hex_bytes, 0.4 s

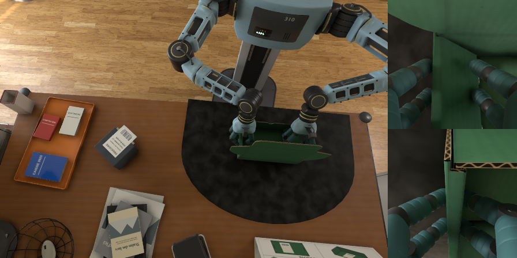R 170 939 292, -2 95 -32, 100 0 -8, 3, tips 19 -9 130, 19 10 130, -19 10 130, -19 -9 130. L 383 925 251, -10 78 -61, -99 -3 12, 35, tips 18 25 131, 19 -27 131, -19 -27 131, -19 30 131. Base. Camera 980, -2 94 34, 100 2 0

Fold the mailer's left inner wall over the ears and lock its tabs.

800800800800800800FFF8008008008008008008008008008008008007FA7C482C82F90780ABDA8007B18008007D38018007DA800800813805800800800
